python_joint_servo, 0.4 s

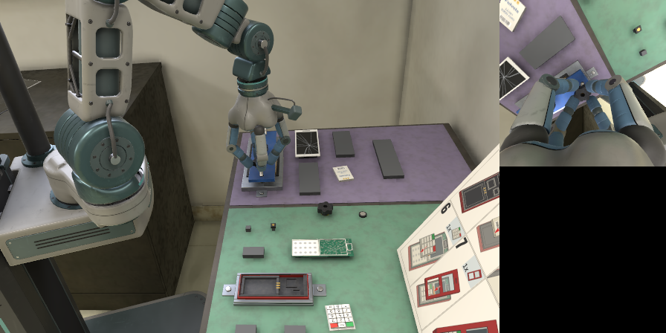R joints 64 -88 9 123 0 48 -149, 418 -21 74, 0 0 -100, -99 11 0, 27, tips 0 -22 157, 20 0 157, 0 24 157, -21 0 157. Torso joints 538. Base. Camera 260 -788 579, 14 82 -55, 97 -23 -9
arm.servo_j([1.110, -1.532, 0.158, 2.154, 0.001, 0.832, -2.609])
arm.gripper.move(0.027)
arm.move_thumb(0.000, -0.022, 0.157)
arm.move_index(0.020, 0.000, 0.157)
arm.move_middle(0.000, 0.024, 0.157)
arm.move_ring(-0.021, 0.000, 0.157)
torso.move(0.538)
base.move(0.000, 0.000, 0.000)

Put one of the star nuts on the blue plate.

arm.servo_j([1.112, -1.530, 0.180, 2.168, -0.005, 0.790, -2.616])
arm.gripper.move(0.012)
arm.move_thumb(0.000, -0.009, 0.152)
arm.move_index(0.004, 0.000, 0.149)
arm.move_middle(0.000, 0.005, 0.149)
arm.move_ring(-0.006, 0.000, 0.149)
